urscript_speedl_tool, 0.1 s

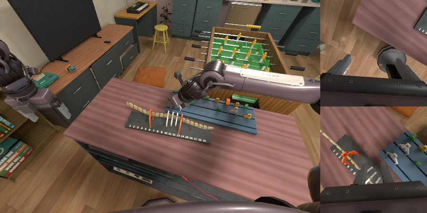R 63 498 443, -32 85 42, 80 1 60, 32. L -411 411 294, 0 100 0, 99 0 11, 110. Base. Head -7 50. Camera 676, 0 77 64, 100 0 0

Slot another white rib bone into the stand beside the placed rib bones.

speedl(in_tool([0.016, 0.034, 0.008, -0.36, -0.01, 0.60]), a=5) # right
rq_move(181) # right
speedl(in_tool([0.000, 0.000, 0.000, 0.00, 0.00, 0.00]), a=5) # left
rq_move(0) # left
set_base([0.000, 0.000, 0.00])
set_head([0.00, 0.00])
